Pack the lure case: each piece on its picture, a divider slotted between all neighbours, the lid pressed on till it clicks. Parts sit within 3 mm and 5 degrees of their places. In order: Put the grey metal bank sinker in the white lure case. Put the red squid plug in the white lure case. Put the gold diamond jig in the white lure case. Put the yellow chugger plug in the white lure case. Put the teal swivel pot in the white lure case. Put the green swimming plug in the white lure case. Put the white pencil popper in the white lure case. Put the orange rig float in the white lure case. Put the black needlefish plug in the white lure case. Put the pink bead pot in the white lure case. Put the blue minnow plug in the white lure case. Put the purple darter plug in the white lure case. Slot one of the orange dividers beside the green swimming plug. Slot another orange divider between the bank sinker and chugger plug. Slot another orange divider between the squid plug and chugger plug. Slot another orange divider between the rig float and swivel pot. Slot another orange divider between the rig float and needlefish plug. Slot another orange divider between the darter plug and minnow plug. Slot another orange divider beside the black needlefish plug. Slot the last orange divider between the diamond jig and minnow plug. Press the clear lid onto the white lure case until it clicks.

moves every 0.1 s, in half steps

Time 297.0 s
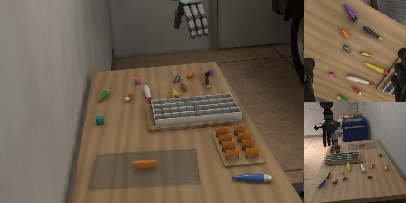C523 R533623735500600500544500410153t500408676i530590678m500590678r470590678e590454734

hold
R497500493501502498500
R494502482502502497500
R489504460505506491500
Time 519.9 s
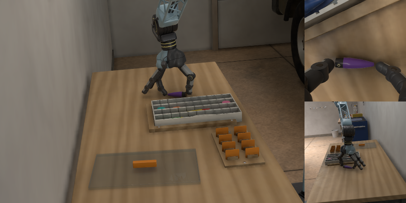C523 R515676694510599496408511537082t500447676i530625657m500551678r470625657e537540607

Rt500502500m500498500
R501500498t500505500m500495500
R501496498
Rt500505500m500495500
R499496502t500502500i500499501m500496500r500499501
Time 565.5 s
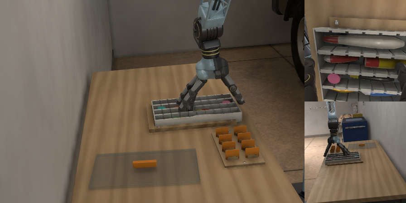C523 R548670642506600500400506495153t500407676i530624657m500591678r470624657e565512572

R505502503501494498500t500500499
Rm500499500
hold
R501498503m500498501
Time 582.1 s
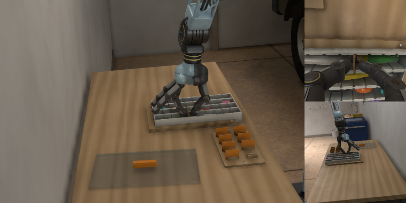C523 R523669629490599501401490495012t500481676i530622659m500516678r470621660e563503575

R500482500i500503498e508486498
R502470492500496500500r500502499e515474495
R510460476500484500500e531464484
R520460449500466500500i500501499e546464472
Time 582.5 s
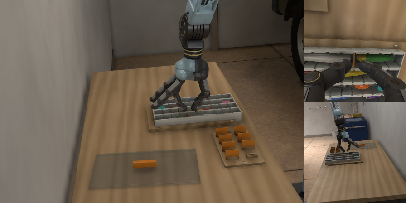C523 R524664627490599500401490491012t500481676i530623659m500516678r470624658e567498574

R532476417500446500500i500502498r500501499e565478451
R540490393500432500500e578494438
R545500382498424499500e585504435
R544500379498422499500i500503497e586504440
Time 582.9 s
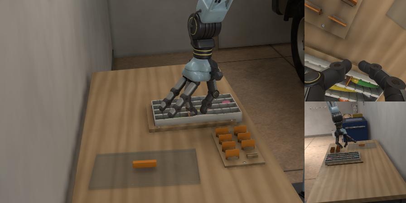C523 R531661607491599495415490449012t500481676i530623659m500516678r470623658e582496562

R544502379499420497500e581502449
R544502379500420500500e579500455
R545502377500422500500e575502462
R546504380498424499500e574504463
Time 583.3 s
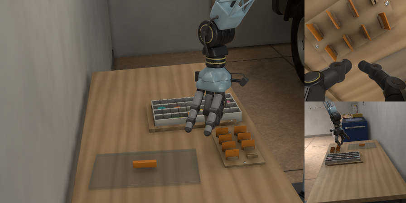C523 R541661582495600492457490410012t500481676i530623659m500516678r470623658e599496552

R543508384498426499500e567510468
R536518400498434499500e552520473
R524532426500452500500
R515540457500472500500
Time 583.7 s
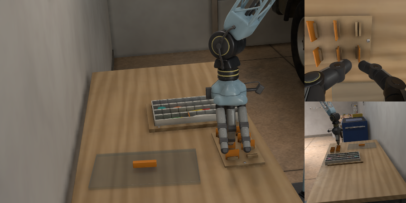C523 R548665561500600491501491400012t500481676i530623659m500516678r470623658e611500547

R506538483
R502528497498498499500
R499516502
R499510502
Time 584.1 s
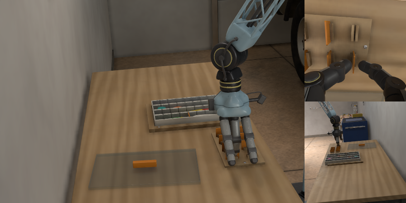C523 R549671558501600490507490401012t500481676i530623659m500516678r470623658e610505545

R499504502
hold
hold
hold
R500500500500502500500t500504500i500502498m500496500
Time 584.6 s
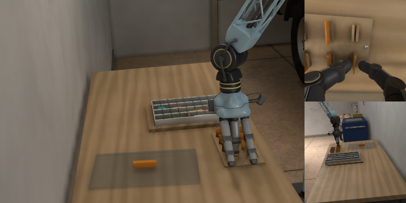C523 R549671558501600490506490401012t500481676i530623659m500516678r470623658e609506545

R501500503500504500500t500506500m500494500
R501502503
Rt500506500m500494500
R500504500t500502499m500498499
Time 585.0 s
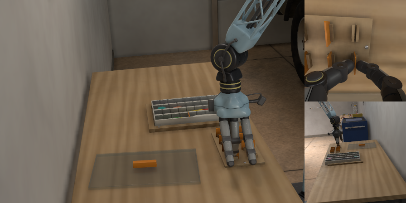C523 R549672559501600490505490401001t500486676i530622660m500511679r470623658e609506546

Rt500504498i500501499m500494497r500499500
R500492500t500504498i500498502m500493497r500496503
R500476500i500496503r500495504
R497452505500504500500i500496504r500497503
